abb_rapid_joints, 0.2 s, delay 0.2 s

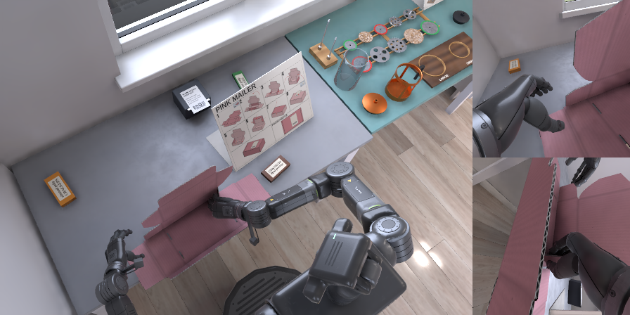R joints 52 22 -85 105 5 -63 17, 456 25 20, 56 -24 -79, 42 91 3, 0, tips 13 44 122, 22 56 124, 4 57 124, -12 57 121, -28 57 110. L joints 7 50 -3 94 77 -48 4, 485 352 57, 12 -50 -86, -99 0 -14, 76, tips 15 -2 125, 21 -92 126, 4 -94 125, -12 -94 122, -28 -95 107. Torso joints 298. Base. Camera 42 315 1428, 34 -29 -89, -56 -83 5
T_ROB_R: MoveAbsJ [51.7,22.0,-85.4,105.4,4.6,-62.6,17.0], vmax, fine, tool0;
T_ROB_R: g_MoveTo 0.0;
T_ROB_R: Set_thumb [13.3,44.1,121.5];
T_ROB_R: Set_index [21.8,55.5,124.4];
T_ROB_R: Set_middle [4.1,56.6,123.9];
T_ROB_R: Set_ring [-12.3,57.4,120.9];
T_ROB_R: Set_little [-28.4,56.7,110.1];
T_ROB_L: MoveAbsJ [7.1,49.7,-3.0,93.9,76.9,-48.4,4.0], vmax, fine, tool0;
T_ROB_L: g_MoveTo 76.2;
T_ROB_L: Set_thumb [15.0,-2.1,124.8];
T_ROB_L: Set_index [21.0,-92.4,125.7];
T_ROB_L: Set_middle [4.3,-94.2,125.4];
T_ROB_L: Set_ring [-12.2,-93.7,122.0];
T_ROB_L: Set_little [-27.6,-94.6,107.2];
Set_torso [298.3];
Set_base [0.0,0.0,0.0];

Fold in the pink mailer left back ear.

T_ROB_R: MoveAbsJ [51.2,22.1,-85.7,104.0,4.8,-61.7,17.3], vmax, fine, tool0;
T_ROB_R: Set_thumb [19.8,71.9,106.2];
T_ROB_R: Set_index [20.0,39.4,116.8];
T_ROB_R: Set_middle [4.2,49.2,120.3];
T_ROB_R: Set_ring [-11.9,55.1,120.1];
T_ROB_R: Set_little [-26.6,53.6,109.1];
T_ROB_L: MoveAbsJ [10.3,48.7,-6.1,92.3,76.4,-50.6,3.7], vmax, fine, tool0;
T_ROB_L: g_MoveTo 50.5;
T_ROB_L: Set_thumb [15.5,-15.6,124.5];
T_ROB_L: Set_index [21.0,-83.1,125.8];
T_ROB_L: Set_middle [4.4,-85.8,125.4];
T_ROB_L: Set_ring [-12.2,-87.6,122.0];
T_ROB_L: Set_little [-27.7,-89.7,108.6];
Set_base [0.0,0.1,0.0];
